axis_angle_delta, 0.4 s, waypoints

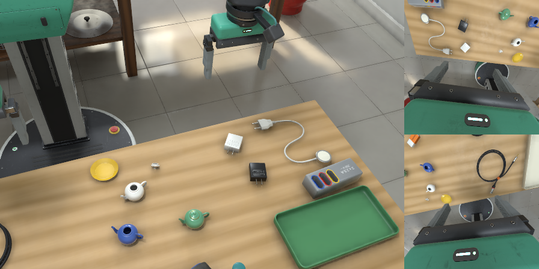R 588 -31 265, 0 0 -100, 0 -100 0, 110. L 526 452 286, 0 0 -100, 0 -100 0, 110. Camera 1091 168 806, -60 24 -76, 30 95 6

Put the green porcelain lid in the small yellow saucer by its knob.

left position: 1.2 -0.8 -0.4; gripper: 7.0
